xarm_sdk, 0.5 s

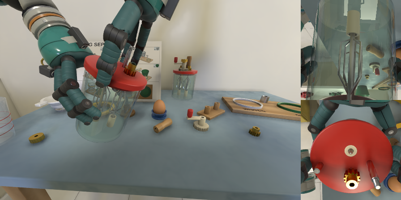R 403 24 177, 12 43 -90, 98 -17 5, 105, tips 0 -61 146, 12 61 147, -12 61 147. L 413 59 110, -17 -53 -83, 95 -30 0, 98, tips 0 61 145, 12 -55 147, -12 -55 147. Base. Head -6 22. Camera 195 -10 197, 92 -10 -38, -11 -99 0
right.set_servo_cartesian([403.3, 24.3, 177.0, 176.6, -26.3, 81.8])
right.set_gripper_position(709)
right.move_thumb(0.0, -61.2, 146.0)
right.move_index(11.5, 61.0, 147.0)
right.move_middle(-11.5, 61.3, 147.0)
left.set_servo_cartesian([412.8, 58.6, 109.8, -179.8, 33.4, 72.8])
left.set_gripper_position(662)
left.move_thumb(0.0, 60.7, 145.3)
left.move_index(11.5, -54.6, 146.9)
left.move_middle(-11.5, -54.6, 146.7)
base.move(0.0, 0.0, 0.0)
head.move(-6.1, 22.2)

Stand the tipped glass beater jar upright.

right.set_servo_cartesian([412.8, 51.4, 171.7, 178.9, -14.5, 80.5])
right.set_gripper_position(610)
right.move_thumb(0.0, -42.4, 147.2)
right.move_index(11.5, 46.4, 148.5)
right.move_middle(-11.5, 46.7, 148.5)
left.set_servo_cartesian([418.2, 71.7, 99.7, -179.2, 44.0, 72.8])
left.set_gripper_position(561)
left.move_thumb(0.0, 27.4, 144.4)
left.move_index(11.5, -27.5, 145.9)
left.move_middle(-11.5, -27.5, 145.7)
